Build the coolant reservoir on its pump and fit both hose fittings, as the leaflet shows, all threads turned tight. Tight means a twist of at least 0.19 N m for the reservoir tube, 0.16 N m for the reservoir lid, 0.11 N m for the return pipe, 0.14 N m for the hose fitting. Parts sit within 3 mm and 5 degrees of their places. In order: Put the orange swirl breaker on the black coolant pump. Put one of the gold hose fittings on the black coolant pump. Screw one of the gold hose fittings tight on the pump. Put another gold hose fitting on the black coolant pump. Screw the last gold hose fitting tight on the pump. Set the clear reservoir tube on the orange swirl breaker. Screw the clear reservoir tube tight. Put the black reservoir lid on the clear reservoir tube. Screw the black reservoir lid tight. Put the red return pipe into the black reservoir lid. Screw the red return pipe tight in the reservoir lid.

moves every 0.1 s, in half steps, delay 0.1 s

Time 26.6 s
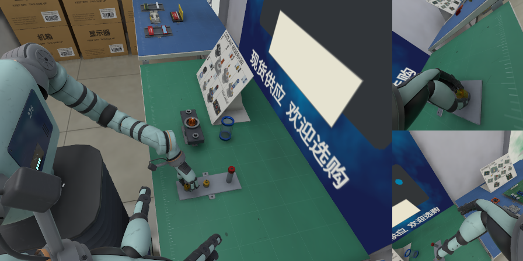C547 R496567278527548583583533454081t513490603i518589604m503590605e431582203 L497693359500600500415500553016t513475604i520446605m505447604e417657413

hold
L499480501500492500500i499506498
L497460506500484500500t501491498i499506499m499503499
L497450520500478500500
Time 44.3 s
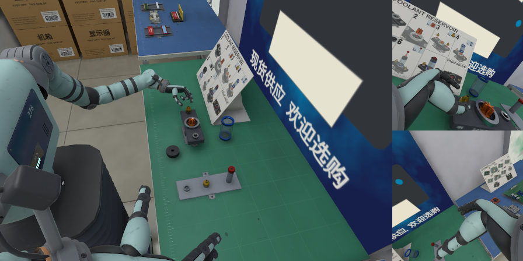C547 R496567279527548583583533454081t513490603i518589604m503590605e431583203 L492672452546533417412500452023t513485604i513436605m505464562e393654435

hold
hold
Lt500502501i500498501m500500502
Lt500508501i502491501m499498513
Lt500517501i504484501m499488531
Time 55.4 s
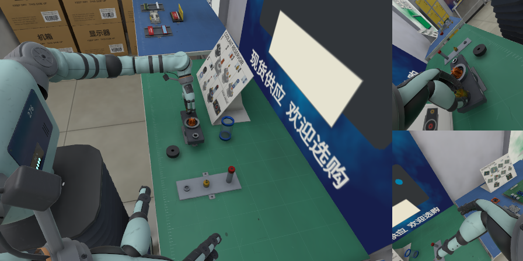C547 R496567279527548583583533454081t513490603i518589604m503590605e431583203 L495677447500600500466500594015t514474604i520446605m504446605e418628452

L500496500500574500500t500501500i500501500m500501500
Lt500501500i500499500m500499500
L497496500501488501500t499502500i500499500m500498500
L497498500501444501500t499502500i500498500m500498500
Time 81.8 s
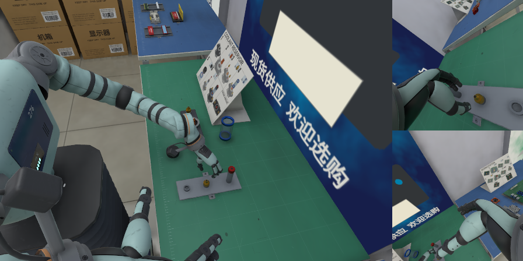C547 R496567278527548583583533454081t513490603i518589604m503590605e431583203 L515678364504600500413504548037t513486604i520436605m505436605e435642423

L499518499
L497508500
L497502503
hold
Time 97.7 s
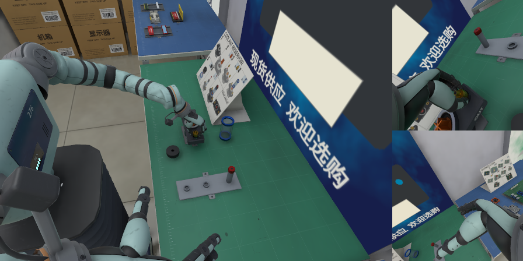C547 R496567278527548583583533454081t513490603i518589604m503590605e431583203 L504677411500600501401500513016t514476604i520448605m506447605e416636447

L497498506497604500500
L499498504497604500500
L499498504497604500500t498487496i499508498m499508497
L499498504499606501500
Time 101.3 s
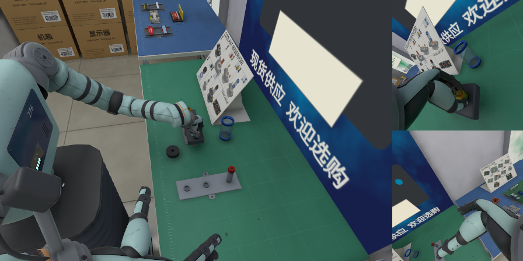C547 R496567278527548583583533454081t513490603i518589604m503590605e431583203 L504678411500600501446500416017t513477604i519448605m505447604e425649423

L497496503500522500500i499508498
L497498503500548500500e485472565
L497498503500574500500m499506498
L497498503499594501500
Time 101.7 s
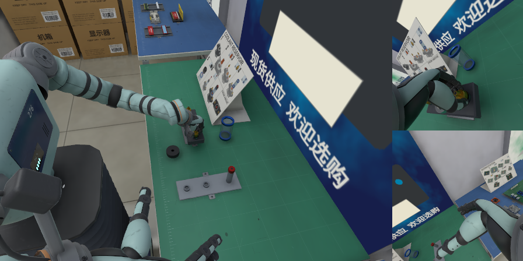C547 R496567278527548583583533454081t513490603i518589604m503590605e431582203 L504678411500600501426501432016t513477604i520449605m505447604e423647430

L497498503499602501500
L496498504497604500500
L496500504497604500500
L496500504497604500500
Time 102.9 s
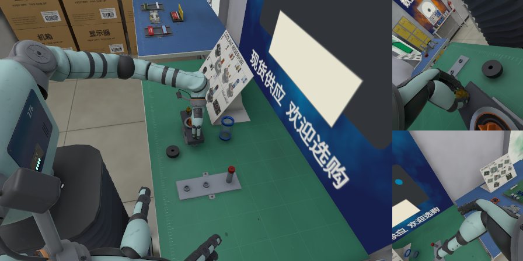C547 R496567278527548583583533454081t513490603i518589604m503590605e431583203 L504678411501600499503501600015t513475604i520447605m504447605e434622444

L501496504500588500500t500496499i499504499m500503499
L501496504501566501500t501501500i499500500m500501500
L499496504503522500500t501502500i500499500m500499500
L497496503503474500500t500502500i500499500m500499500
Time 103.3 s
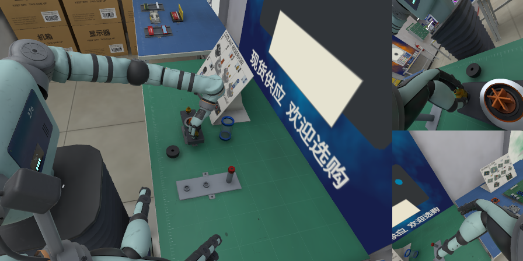C547 R496567278527548583583533454081t513490603i518589604m503590605e431582203 L504678411500600499555501583018t514475604i520445606m504445605e449618429

L497498503501434499500t500503500i500499499m500498499
L497500503500408500500t500505500i500496499m500496499
L496498501499398499500t499504501i500495500m501495500
L497496500499396499500t499504501i499495500
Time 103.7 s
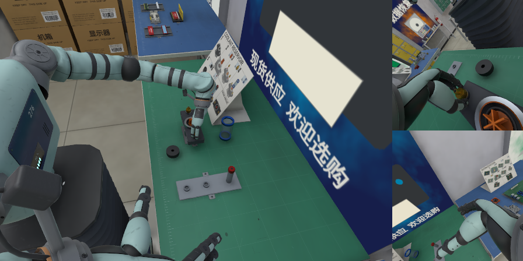C547 R496567279527548583583533454081t513490603i518589604m503590605e431583203 L504678411500600500505500600025t514479604i520441605m504442605e439621439

L497496500499396499500i500498500
L497498500499396499500
L497498500499396499500i500501500
L497498497499396499500
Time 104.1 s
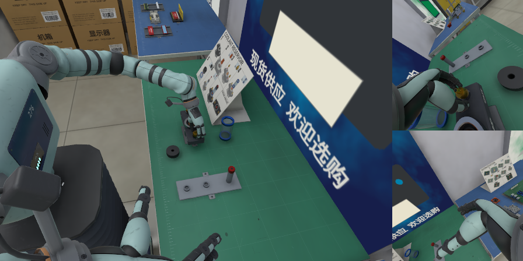C547 R496567279527548583583533454081t513490603i518589604m503590605e431583203 L504678411499600501433498574031t513482605i520438605m505439605e423623452

L496498496500398497500
L499496496499396496500
L501494499500394494500
L500494500503394497500
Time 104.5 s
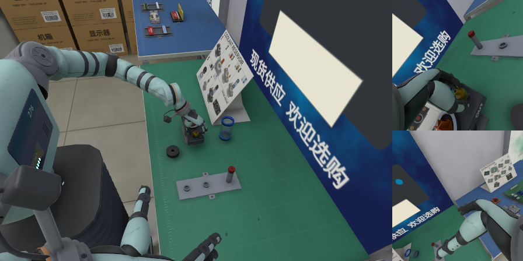C547 R496567279527548583583533454081t513490603i518589604m503590605e431583203 L504678411499600500400499505031t513482605i520439605m505439605e418626453

L500496500501396499500e526566430
L501496499503396497500t500498500i500501500m500502500
L499496499504408499500t500495500i500505500m500505500
L499496499503426500500t500495500
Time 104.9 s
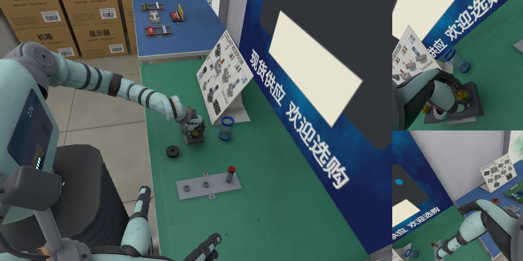C547 R496567279527548583583533454081t513490603i518589604m503590605e431582203 L504678411500600500425500434029t513481605i520440605m505440605e422640439

L499498499503456500500t500495500i500505500m500505500
L497498500503484500500t501500500i500505500m500505500
L499496501501496499500t501499500i500501500m500501500
Lt501494498i500501499m500501499
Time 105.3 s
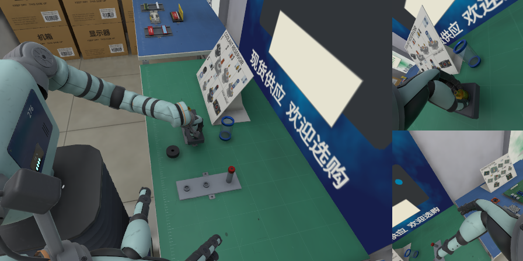C547 R496567278527548583583533454081t513490603i518589604m503590605e431582203 L504678411499600501446500416020t513479605i520446605m505446605e426646427

Lt501487497i499503499m500503498
L499498501t501483495i499506498m500506497
L499498501500510500500
L499498504500534500500t501484495i500506498m500506498e491476548
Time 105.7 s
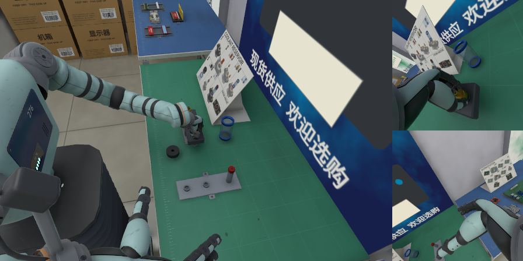C547 R496567278527548583583533454081t513490603i518589604m503590605e431582203 L504678411500600501445500416017t513476604i519447605m505447604e426646427

L499498504500562500500
L499498504499584501500
L499498504499598501500t502484495i499505499
L497498503497604500500
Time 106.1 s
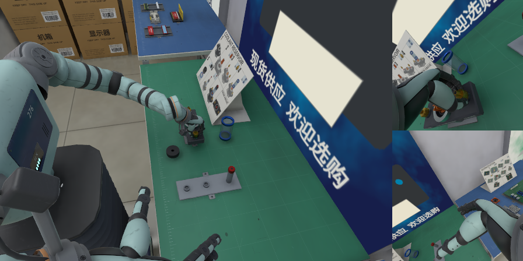C547 R496567278527548583583533454081t513490603i518589604m503590605e431582203 L504678411500600501411500454016t513476604i520448604m506447604e422639440

L497498503497606500500
L497498503497606500500
L496498504497604500500
L497498506497602500500
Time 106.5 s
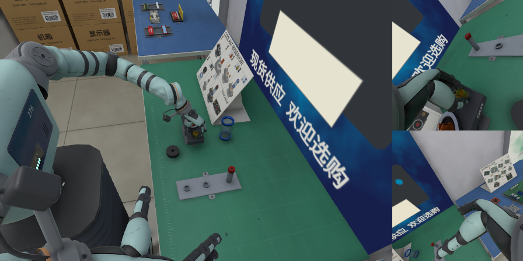C547 R496567279527548583583533454081t513490603i518589604m503590605e431583203 L504678411500600501405499531016t514475604i520447605m506447604e418626453

L500498506497602500500t500486496i499508498m499507498
L500496503499604499500
L500496503499604499500
L500498503497604500500
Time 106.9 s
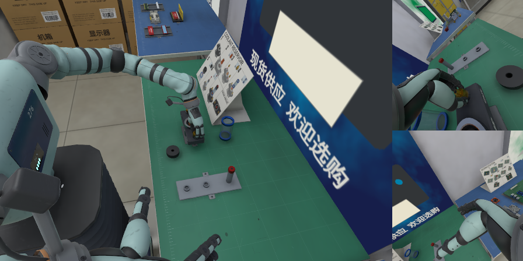C547 R496567278527548583583533454081t513490603i518589604m503590605e431583203 L504678411500600501454500589016t514474604i521446605m505446605e425621452

L500496503499604501500
L500496503500604500500
L499496501501598499500t500493498i499506498m500505498
L497496503503578500500t500499500i500501500m500501500
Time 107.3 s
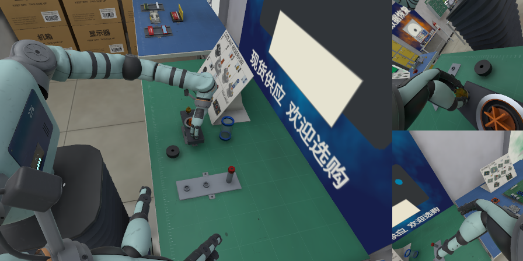C547 R496567278527548583583533454081t513490603i518589604m503590605e431583203 L504678411500600499530501595015t514474604i521445606m504446605e441620439

L499496504501544501500t500501500i500499500m500499500
L497496503500496500500t500501500i500498500m500499500
L497498503501454499500t500502500i500498500m500498500
L496498504500422500500t500503500i500498500
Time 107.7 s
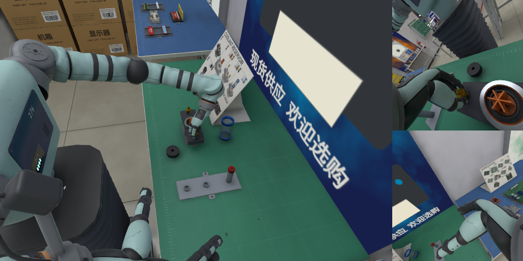C547 R496567278527548584583533454081t513490603i518589604m503590605e431583203 L504678411500600499546501589019t514475604i521443606m504444606e448618431

L496498501500404500500t500506500i500495500m500495500
L497498500500398500500i499497499m501495499e418508571
L497498500499396499500t499504500
L496498499499396499500i499500500m501499500
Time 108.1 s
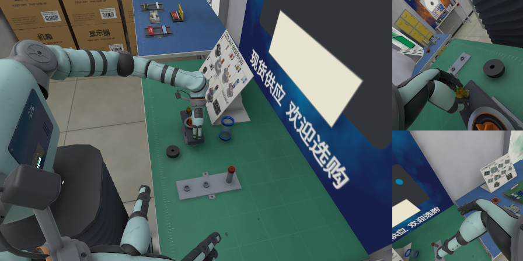C547 R496567279527548583583533454081t513490603i518589604m503590605e431583203 L504678411499600501476499597029t514480604i520439605m505439605e433621446

L496498499499396499500
L496496499497396497500
L494498497499398496500m500501500e469508514
L497496494500400497500
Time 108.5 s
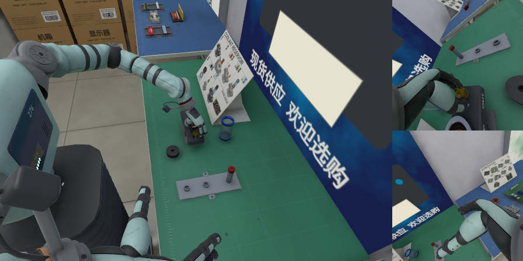C547 R496567279527548583583533454081t513490603i518589604m503590605e431583203 L504678411499600501415499552030t513482604i520439605m506439605e421618455

L500496497500398497500
L501496499500396497500
L501496499501396496500
L499494499503396497500
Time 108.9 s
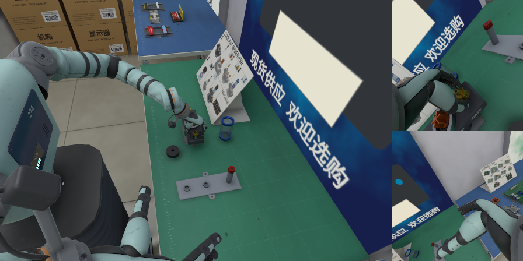C547 R496567279527548583583533454081t513490603i518589604m503590605e431583203 L504678411499600500403499477030t513482604i520439605m506439605e420627451

L499496499501402499500t500496500i500505500m500505500
L499496499503418497500
L499496499504440499500t500496500i500506500m500505500
L499498499503470500500t500501500i500506500m500505500
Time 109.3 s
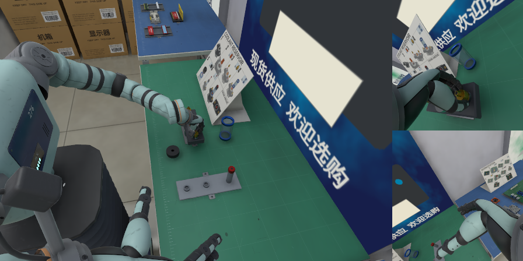C547 R496567278527548583583533454081t513490603i518589604m503590605e431583203 L504678411500600500433500425025t513480604i520443606m506443605e426639437

L497498500t501497499i500501499m500501499
Lt501492498i500502499m500502499
Lt502484496i499506498m499506497
L499496501500510500500t502477493i499511497m499510496
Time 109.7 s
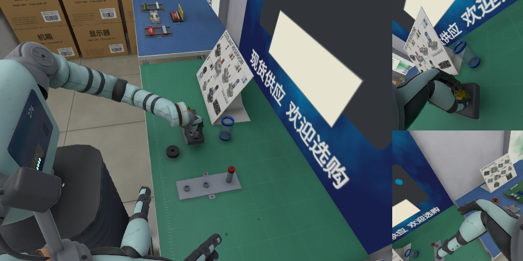C547 R496567278527548583583533454081t513490603i518589604m503590605e431583203 L504678411500600501444501417019t513478604i520446605m505446604e428641433

L500496503500534500500t504468486i498515494m499514493
L500498503499560499500t504468486i498515494m500513494
L497498503497584500500t504468485i497515494m500513494
L497498503499600501500
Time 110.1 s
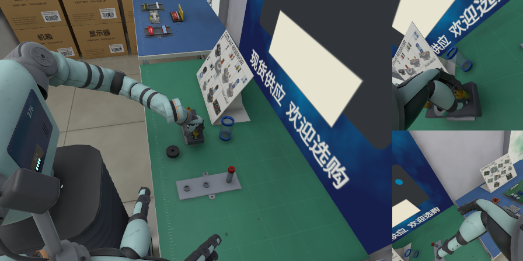C547 R496567278527548584583533454081t513490603i518589604m503590605e431583203 L504678411500600501425501433015t512476604i520448605m505449604e425637439

L497498503500604500500t504471488i498514495m499512495e469436566
L497498503497604500500t503474489i498513495m499511495
L496500501497604500500t503476491i498512496m499510496
L497498503497604500500t502479493i498511497m500508497
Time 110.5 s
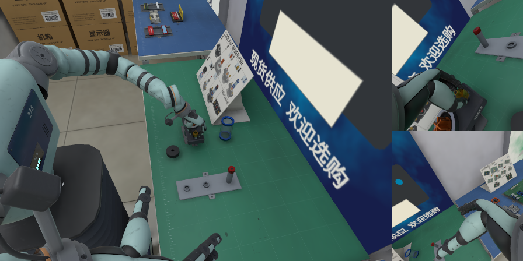C547 R496567278527548583583533454081t513490603i518589604m503590605e431583203 L504678411500600501401500514015t512475604i520447605m505448604e420624453

L497498506499604501500t502481493
L499498504499602499500t502483494i499511496m501507497
L499498504499602499500t501486495i498510496m500507497
L497498503497604500500t500487496i498511496
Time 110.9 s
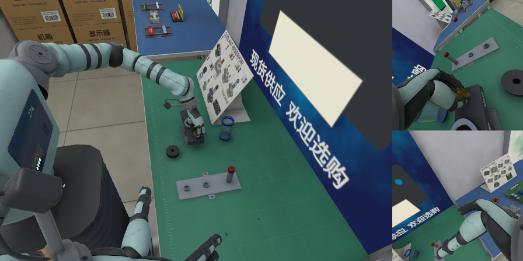C547 R496567278527548583583533454081t513490603i518589604m503590605e431583203 L504678411500600501439499580015t513474604i521446606m505447605e424616455

L497498503497606500500t500485495i498512496m500508497
L497496503500604500500t501481493i498514495m500510496
L499496504500604500500t502480492i498515495m500511495
L499496504500596500500t501488496i498509497m500507497
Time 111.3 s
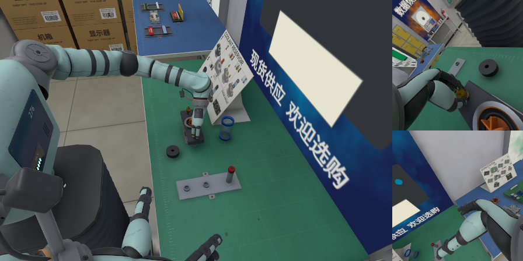C547 R496567278527548583583533454081t513490603i518589604m503590605e431583203 L504678411500600499514501599015t512474604i520446605m505447605e437619443

L497496503501578499500t500498500i499502500m500502500
L496496504503544500500t500501500i499499500m500499500
L497496506503496500500t500502500i500498500m500499500
L496498504501452501500t500502500i500498500m500498500
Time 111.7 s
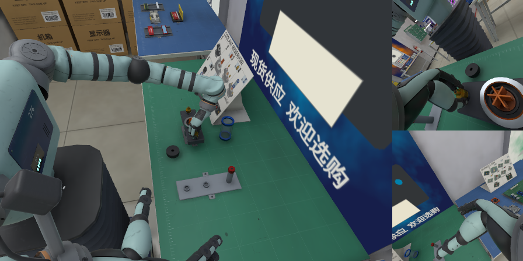C547 R496567278527548583583533454081t513490603i518589604m503590605e431583203 L504678410500600499556501583018t512475604i520444606m505445605e450616429

L496498504500420500500t500503500i500498500
L497498503500404500500t500505500i500496499m500496499
L497498500499398499500t500505500m500496499e421506574
L497498500499396499500i500497500m501496499
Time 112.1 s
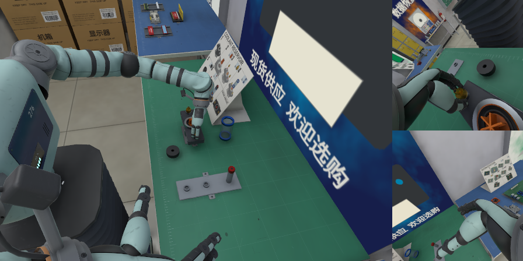C547 R496567279527548583583533454081t513490603i518589604m503590605e431583203 L504678411499600501499499600026t512479604i520441605m505441605e439619442

L497498500499396499500i500499500m501498500
L497498500500396497500
L496496499499398499500i500501500
L496496496497402497500m500501500
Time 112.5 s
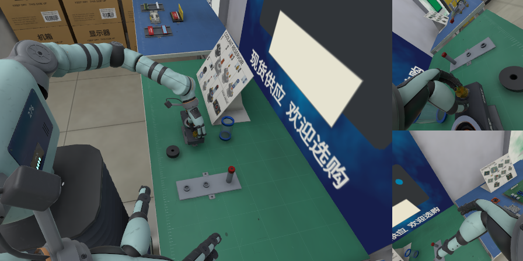C547 R496567279527548583583533454081t513490603i518589604m503590605e431583203 L504678412499600502429498570030t512481604i520439605m506438605e425616454

L496496493497402497500
L497496494499400496500e487550484
L500494497500396494500
L501494499501400496500t501497500i500503500m500503500
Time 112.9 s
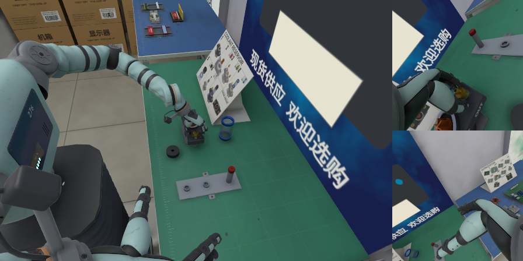C547 R496567279527548583583533454081t513490603i518589604m503590605e431583203 L503678411499600500400499502030t512482604i520439605m506439605e421619455

L500496497500416497500t501492500i500509500m500509500
L500496497500436497500t500489500i500511500m500511500
L499496499501466499500t500498500i500502500m500501500
Lt501491498i499501499m499501499
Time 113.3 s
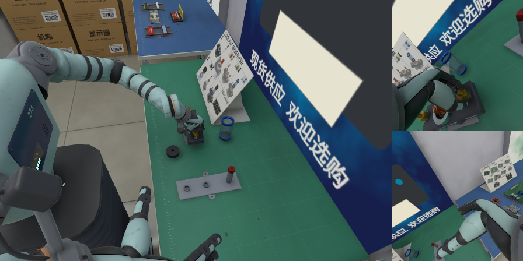C547 R496567278527548583583533454081t513490603i518589604m503590605e431583203 L504678411500600500414500449017t511477605i521447606m506448605e424630447

Lt504479492i498507496m499505496
Lt505469485i497514494m499512493
L500496500501506499500t505470486i498513495m499510495
L500496500499522499500t505470486i498516495m500511496
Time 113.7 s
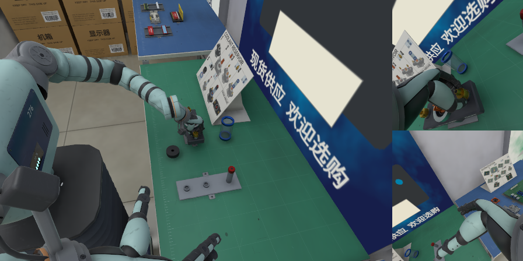C547 R496567278527548583583533454081t513490603i518589604m503590605e431583203 L503678411500600501414500448014t511474603i520447604m505449603e425631446

L501496501499542499500m500511496
L500496500500564500500
L500496500499576501500t506470486i497515494m499511495
L499496499497574500500e488452534
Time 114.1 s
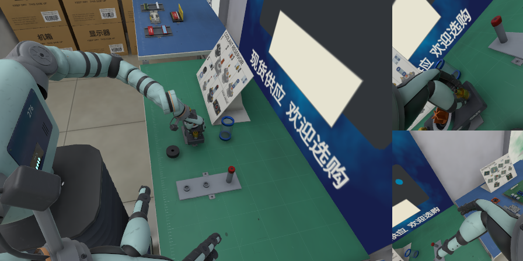C547 R496567279527548583583533454081t513490603i518589604m503590605e431582203 L504678411500600502401500483013t510474603i521447605m506449604e422626451

L497496500497566500500
L497496500497558500500
L497496497499552499500
L497496497500550500500
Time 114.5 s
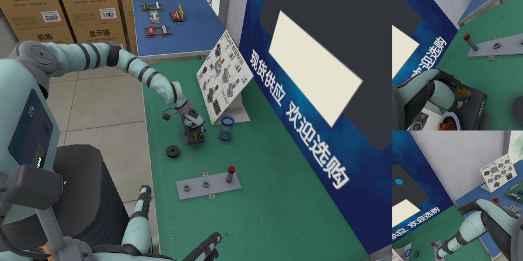C547 R496567279527548583583533454081t513490603i518589604m503590605e431583203 L504678411501600500405500531013t514474604i520446605m505450603e420617456

L497496497500550500500i497518493
L497496497500548500500
L496496496500548500500t499471486m500509495
L496496496500550500500
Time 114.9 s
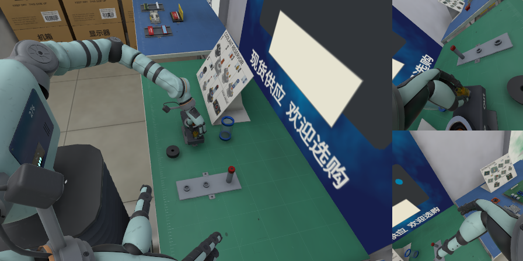C547 R496567279527548583583533454081t513490603i518589604m503590605e431583203 L504678412501600500422501563013t518473604i520445605m504452603e423613457

L494496494500552500500t496472486i498520492m500508496
L493496496500552500500
L493496496500550500500t494472486m500507496
L493494496501550501500
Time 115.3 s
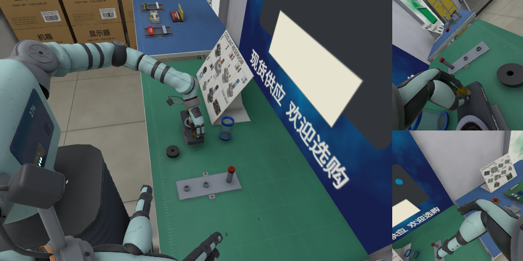C547 R497567279527548583583533454081t513490603i518589604m503590605e431583203 L505678412501600499446501584011t519472603i520444605m504453603e426615454

L493494496501552501500t491473487
L496496499500494500500t489474487
Li497522491m501503498
hold
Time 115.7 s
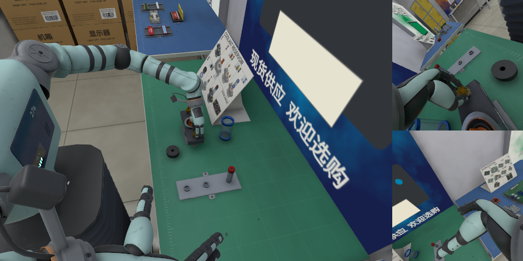C547 R496567279527548583583533454081t513490603i518589604m503590605e431583203 L505678412501600499460501592010t516471603i521443605m504455602e429617451

hold
L494496497
hold
L496496499500500500500t494475488
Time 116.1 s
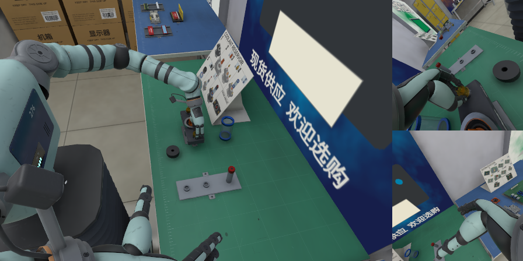C547 R496567279527548583583533454081t513490603i518589604m503590605e431583203 L505678412501600499459501591009t512471603i522444605m505454602e429617452

Lt502477490i495524491m500506498
Lt511481491i495519494m499509496
L493496507t512483492m499511495
Lt512483491i497518493m499513494
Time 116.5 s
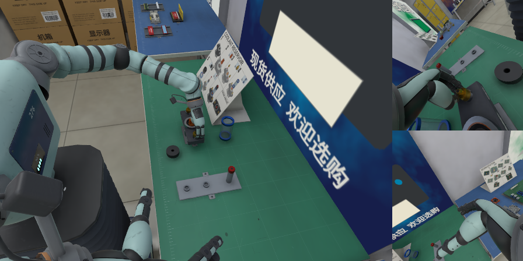C547 R497567278527548584583533454081t513490603i518589604m503590605e431583203 L506678410501600499459502591000t504459598i519448605m504452603e429617451

Lt511483491i498519492
Lt511483491i498520492
Lt511483490i496520492
Lt511484491i495518493
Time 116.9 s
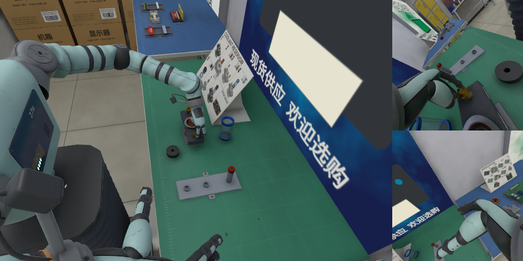C547 R497567278527548583583533454081t513490603i518589604m503590605e431583203 L506678411502600498459502591000t506458599i524448606m500454603e429617451

L486496505501496501500t509495497i495512495m503505497
L486496505503492500500t506514503i499498499m503493501
L489498506503490500500t506527505i500490500m503484503
L489496506500488500500t506530505i499488499m502484502
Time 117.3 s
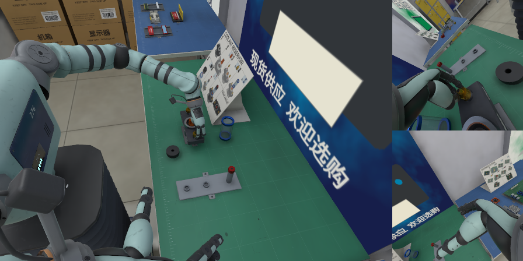C547 R497567278527548583583533454081t513490603i518589604m503590605e431583203 L506678411502600499455501589000t505460598i521447605m503450604e428616452

L489496506500488500500t508531505m502488501
L496492501500488500500t507514502i500496500
L499480501500488500500t503502501
L503466500501486499500t501500500i500497500m500496500
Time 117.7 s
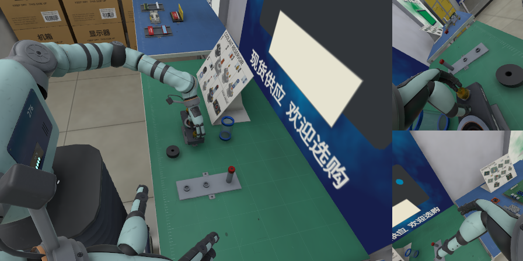C547 R496567279527548583583533454081t513490603i518589604m503590605e431583203 L504677411502600499447502585042t513490604i520436605m505436606e426615453

L508458503502482493500t499505500i500491500m500491500
L513454507502478484500t499511500i500486500m500487499
L521458513502478476500t499513500i500486500m501487499
L531464515500480472500
